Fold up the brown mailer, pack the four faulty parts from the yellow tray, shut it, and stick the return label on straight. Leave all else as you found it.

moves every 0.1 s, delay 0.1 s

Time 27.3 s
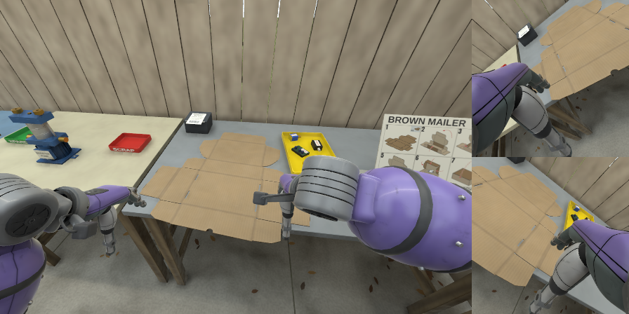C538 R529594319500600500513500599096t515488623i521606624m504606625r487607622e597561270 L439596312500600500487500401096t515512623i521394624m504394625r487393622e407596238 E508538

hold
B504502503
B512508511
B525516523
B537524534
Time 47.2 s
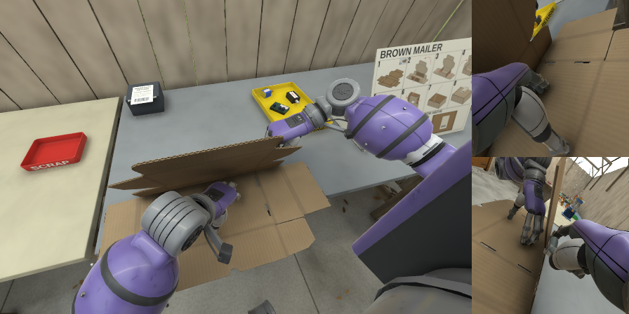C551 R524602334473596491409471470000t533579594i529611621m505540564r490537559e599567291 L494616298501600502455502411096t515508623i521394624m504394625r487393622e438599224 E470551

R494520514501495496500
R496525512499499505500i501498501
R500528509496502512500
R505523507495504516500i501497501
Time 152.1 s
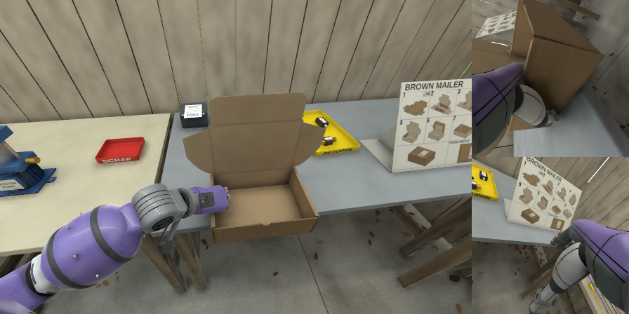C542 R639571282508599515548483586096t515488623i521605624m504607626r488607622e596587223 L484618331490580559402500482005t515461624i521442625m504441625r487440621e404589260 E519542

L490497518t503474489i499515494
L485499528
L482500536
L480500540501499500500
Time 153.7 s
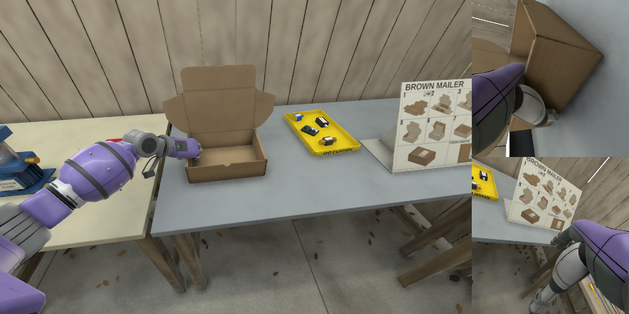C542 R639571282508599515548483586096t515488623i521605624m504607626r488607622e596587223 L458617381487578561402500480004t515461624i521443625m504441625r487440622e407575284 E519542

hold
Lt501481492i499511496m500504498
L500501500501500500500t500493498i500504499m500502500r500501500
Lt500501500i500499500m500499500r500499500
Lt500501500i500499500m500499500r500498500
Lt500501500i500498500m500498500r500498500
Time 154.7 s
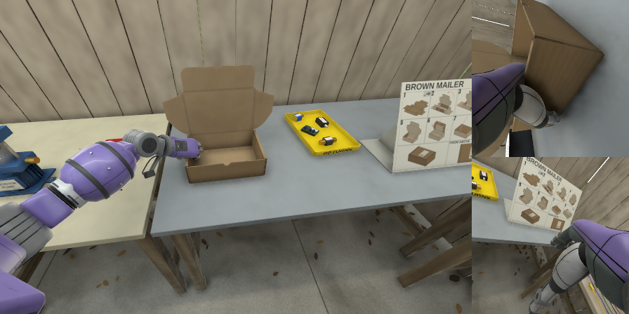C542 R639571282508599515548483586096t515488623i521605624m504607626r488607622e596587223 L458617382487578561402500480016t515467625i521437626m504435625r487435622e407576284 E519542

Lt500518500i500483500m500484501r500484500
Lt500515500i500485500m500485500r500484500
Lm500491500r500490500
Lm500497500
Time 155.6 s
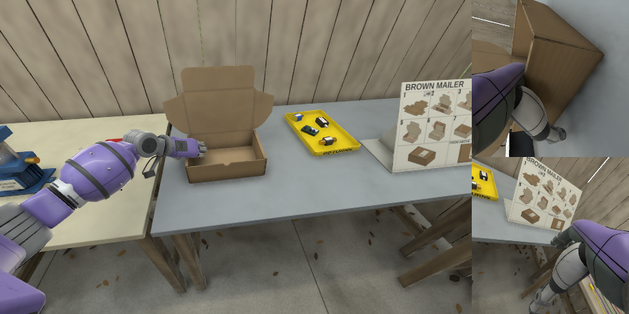C542 R639571282508599515548483586096t515488623i521605624m504607626r488607622e596587223 L458617381487578561402500480060t515491624i522416626m504416625r487415622e407576284 E519542

L500481499
L501467492
L502459484500500499500
L501460479499499497500
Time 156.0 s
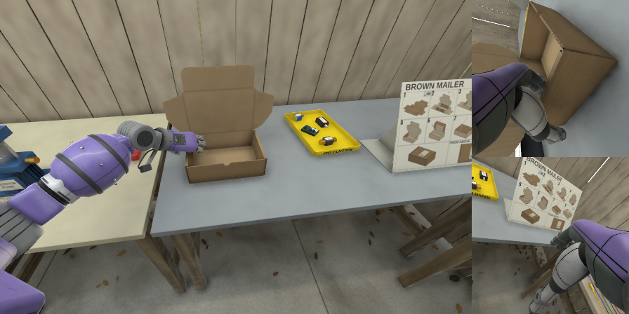C542 R639571282508599515548483586096t515488623i521605624m504607626r488607622e596587223 L459606378488578562402500480060t515491624i522416626m504416625r487415622e402571283 E519542

L500468479498497495500
L497484480496495490500
L496496480495493486500
L495503478495492484500
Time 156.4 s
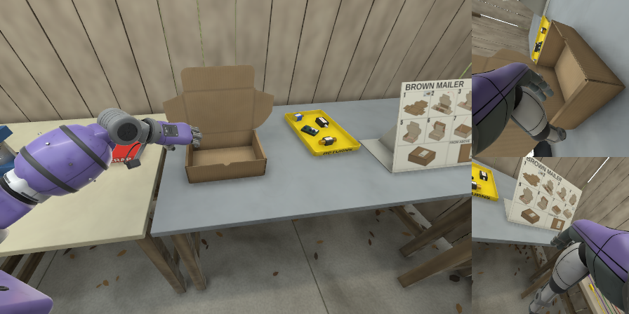C542 R639571282508599515548483586096t515488623i521605624m504607626r488607622e596587223 L458597369494582557404512473060t515491624i522416626m504416625r487415622e395567277 E519542

L495503477495491484500
L495502474495491484500
L496502474495491484500
L496503473496491484500e490507467
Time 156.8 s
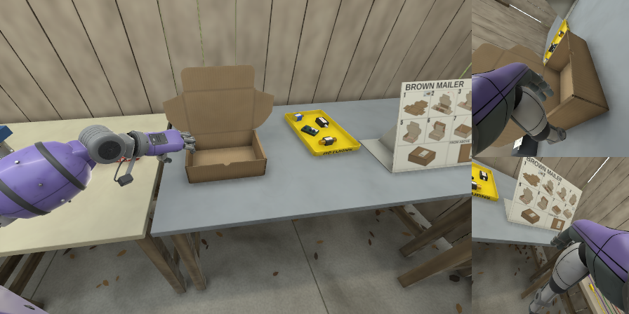C542 R639571282508599515548483586096t515488623i521605624m504607626r488607622e596587223 L457598359506585552414531460060t515491624i522416626m504416625r487415622e388566266 E519542

L495504473496491484500e495513464
L494506472495492484500e498515462
L493507472495492484500e500515460
L493510473496491485500e503515459
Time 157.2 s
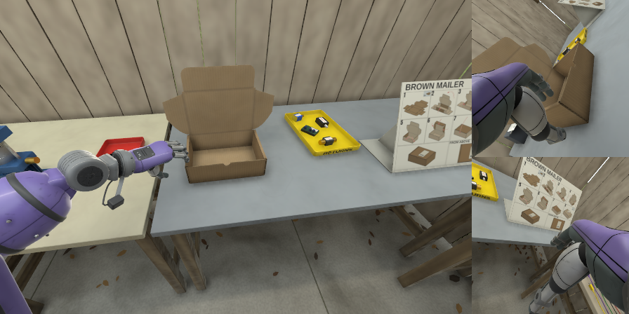C542 R639571281508599515548483586096t515488623i521605624m504607626r488607622e596587223 L455600347520585548428546448060t515491624i522416626m504416625r487415622e387572250 E519542

L493513474495491484500e506515459
L494518476495491484500e508513462
L495521478495491485500
L497514487497494491500
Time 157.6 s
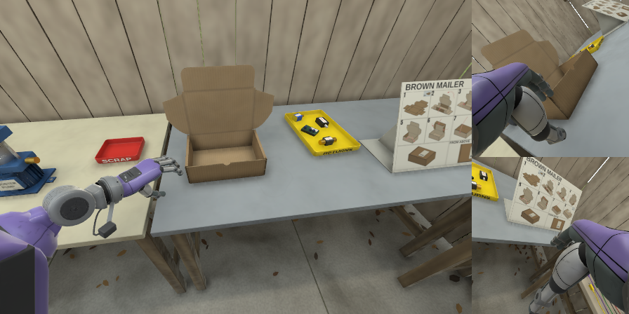C542 R639571282508599515548483586096t515488623i521605624m504607626r488607622e596587223 L453607337533582546448557436060t515491624i522416626m504416625r487415622e390577234 E519542

hold
L500501500
hold
B501499501
B504497507
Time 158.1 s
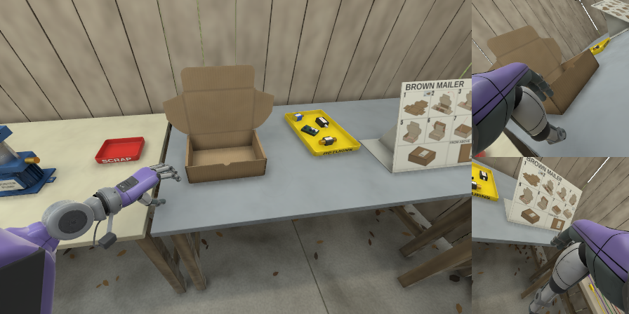C542 R639571282508599515548483586096t515488623i521605624m504607626r488607622e596587223 L453608335535582546451557434060t515491624i522416626m504416625r487415622e391578232 E519542

B512493517
B521487530
B530482543
B537478554
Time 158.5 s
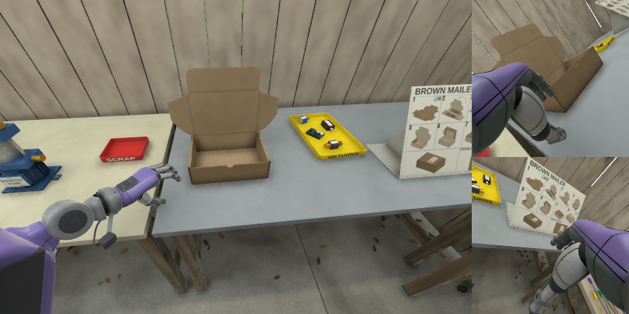C542 R640570281509599515548483586096t515488623i521605624m504607626r488607622e598587226 L453608336535582546451557435060t515491624i522416626m504416625r487415622e392578232 E519542

B544474564
B550472571
B554470577
B556469579
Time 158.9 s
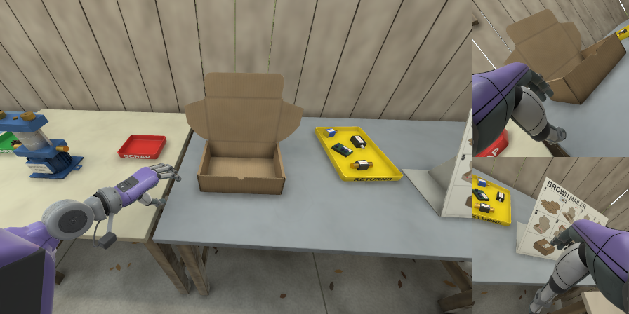C542 R639570282509599515548483586096t515488623i521605624m504607626r488607622e598587229 L453608336535582546451557435060t515491624i522416626m504416625r487415622e392578232 E519542

B555469579
B555470580
B553471577
B548473569
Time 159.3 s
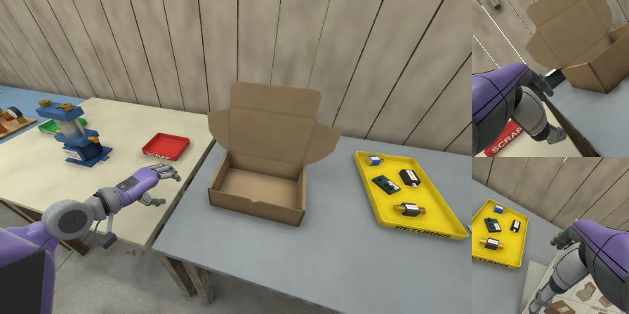C542 R639571282508599514548483586096t515488623i521605624m504607626r488607622e598587228 L452608336535582546451557435060t515491624i522416626m504416625r487415622e392578232 E519542

B543475562
B536479552
B528483541
B520488531
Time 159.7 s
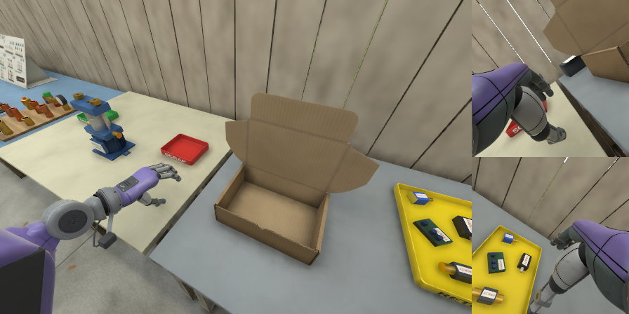C542 R639571282508599514548483586096t515488623i521605624m504607626r488607622e597587225 L452608335535582546451557435060t515491624i522416626m504416625r487415622e391578232 E519542

B511493517
hold
hold
hold
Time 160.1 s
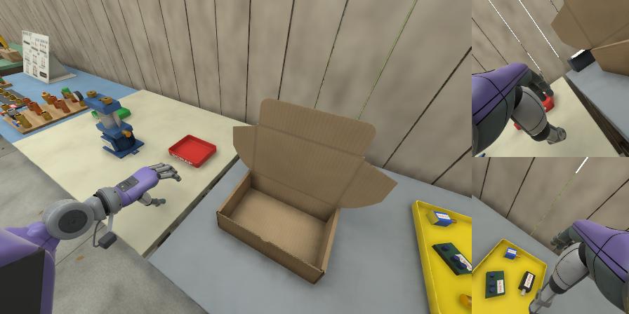C542 R639571281508599514548483586096t515488623i521605624m504607626r488607622e596587223 L453608335535582546451557434060t515491624i522416626m504416625r487415622e390578232 E519542

hold
hold
hold
hold
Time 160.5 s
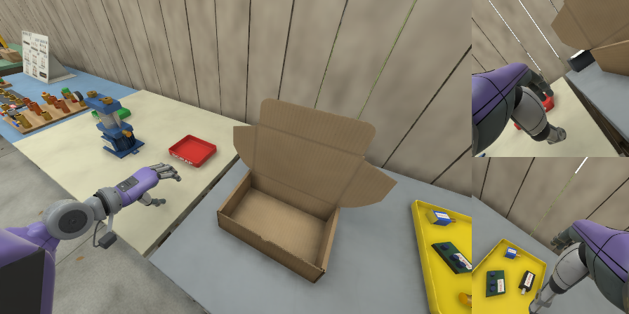C542 R639571282508599515548483586096t515488623i521605624m504607626r488607622e596587223 L453608336535582546451557435060t515491624i522416626m504416625r487415622e390578233 E519542

E498500
E486501
E460503
E427507
E394510
E368512
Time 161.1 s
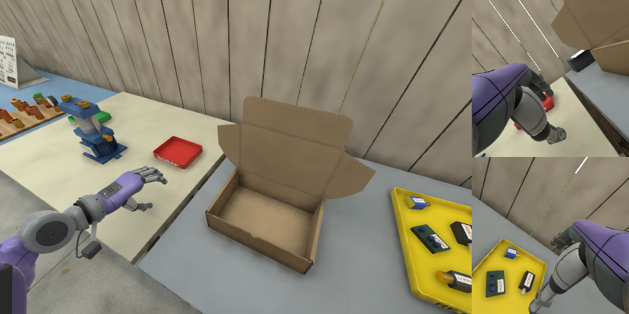C543 R628570305506599516532483593096t515488623i521605624m504607626r488607622e596587240 L435608326526582551463557427060t515491624i522416626m504416625r487415622e392577213 E509543

E353514
E351514
E361513
E384511
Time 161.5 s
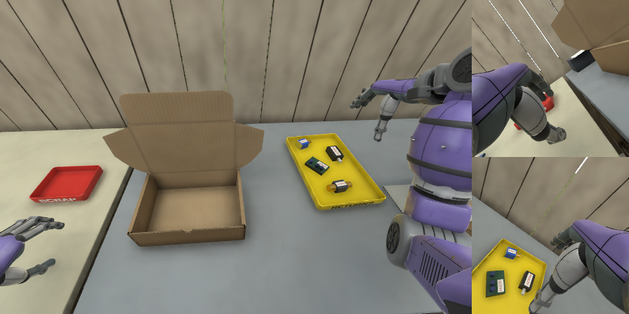C546 R564569365496599516474483595096t515488623i521605624m504607626r488607622e573586292 L392607273493582557510557419060t515491624i522416626m504416625r487415622e420576156 E475546

E417508
hold
hold
hold
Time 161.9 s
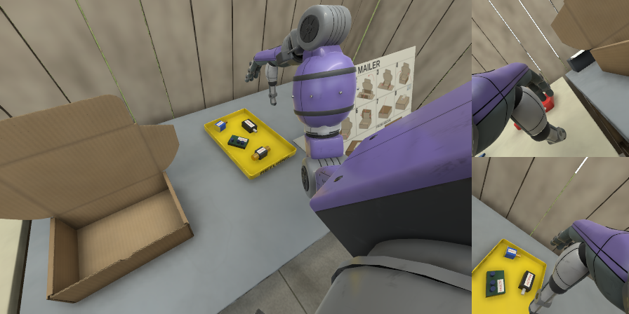C548 R514568379490599514443483581096t515488623i521605624m504607626r488607622e548585314 L384606234474582551538557427060t515491624i522416626m504416625r487415622e450576133 E455548

hold
hold
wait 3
R498500500500499500500
R495499500500497500500
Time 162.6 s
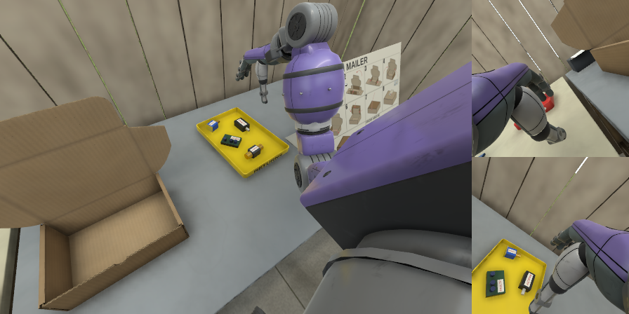C548 R512568379490599514442483580096t515488623i521605624m504607626r488607622e546585315 L384606232473582551539557428060t515491624i522416626m504416625r487415622e451576132 E454548

R490498500501495500500
R485497501501493499500e501495505
R481497500501491499500e502493507
R477496499501489500500e502492508
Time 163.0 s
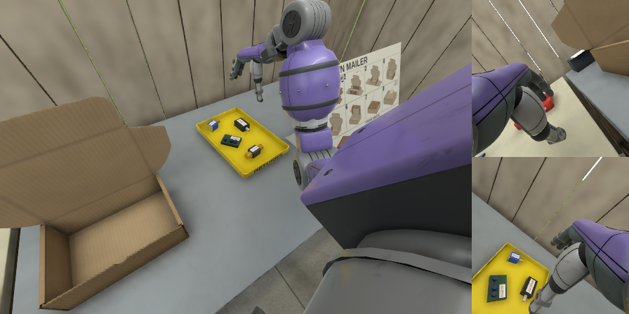C548 R506567379490599514434483573096t515488623i521605624m504607626r488607622e546583317 L384606232473582551539557428060t515491624i522416626m504416625r487415622e451576132 E454548

R473496498501486500500e500491508
R471496497501484499500e500489510
R469497495500484499500e501488510
R468498494500483499500e502486511
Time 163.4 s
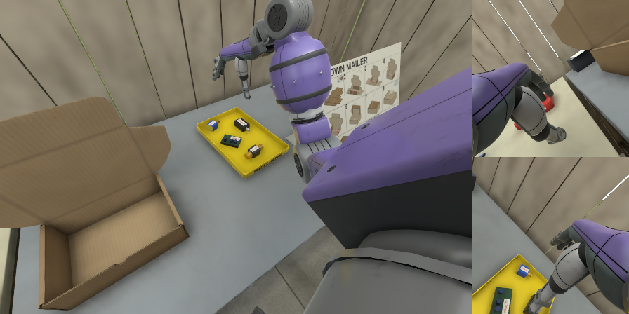C548 R494566377489599512420483558096t515488623i521605624m504607626r488607622e547578321 L384606232473582551539557428060t515491624i522416626m504416625r487415622e451576132 E454548

R467499492499482500500e502485511
R467502490498481500500e502484512
R469503489497481500500e503482512
R472505489496482499500e504480512
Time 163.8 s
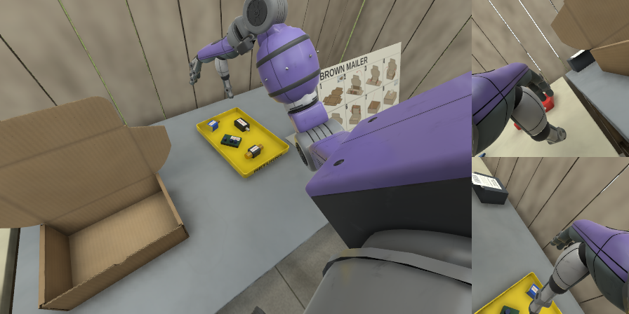C548 R480566373487599507407486535096t515488623i521605624m504607626r488607622e548571326 L384606232473582551539557428060t515491624i522416626m504416625r487415622e451576132 E454548

R476507489494483500500e505479512
R480510490493484500500e507479511
R485511492492487500500e508478510
R488510494492487502500e509477510
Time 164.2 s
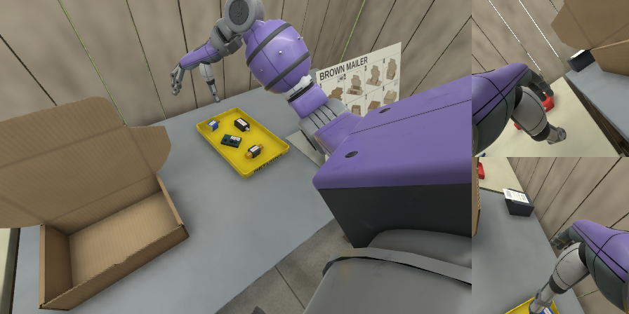C548 R472570369489599495402490514096t515488623i521605624m504607626r488607622e550562331 L384606232473582551539557428060t515491624i522416626m504416625r487415622e451576132 E454548

R489507495497486505500e511477508
R486501494506482509500e513477507
R482494492515477514500e514477505
R480492490521475517500e514480504
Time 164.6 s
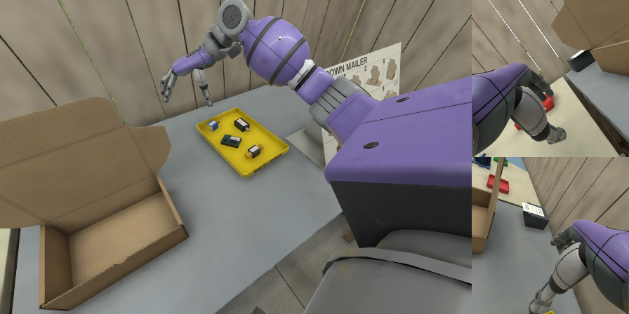C548 R465571366479598497403479487096t515488623i521605624m504607626r488607622e555553334 L384606232473582551539557428060t515491624i522416626m504416625r487415622e451576132 E454548

R479490490525476519500e515481502
R481492490525479519500e515483501
R485492493525483519500e515483500
R489495496524487518500e517485498
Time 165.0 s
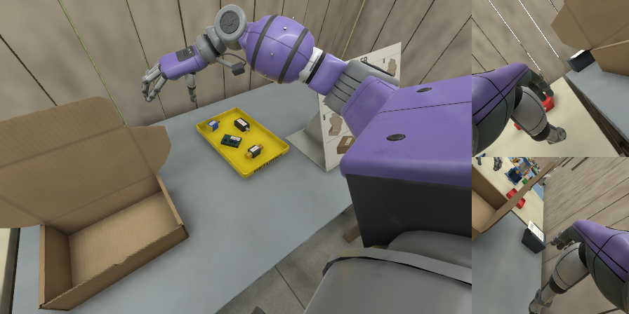C548 R457567363452586519420467450096t515488623i521605624m504607626r488607622e561545334 L384606232473582551539557428060t515491624i522416626m504416625r487415622e451576132 E454548

R493496500524491517500e517485497
R498500505523496515500e518486496
R503503511524500513500e519486495
R509507516524504510500e519487494
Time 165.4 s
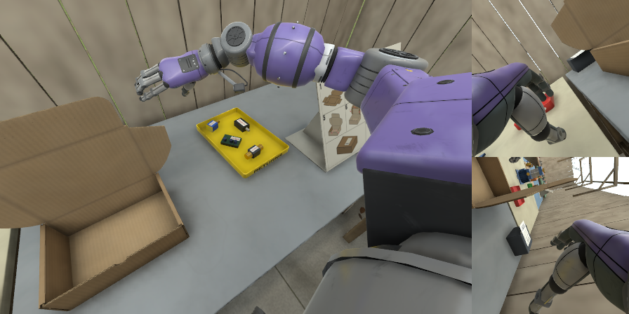C548 R455566366434563541431471434096t515488623i521605624m504607626r488607622e568539333 L384606232473582551539557428060t515491624i522416626m504416625r487415622e451576132 E454548

R514507521523509508500e519488493
R516505525519515507500e517490493
R513497527512521507500e512491495
R507489525503525508500e503493499
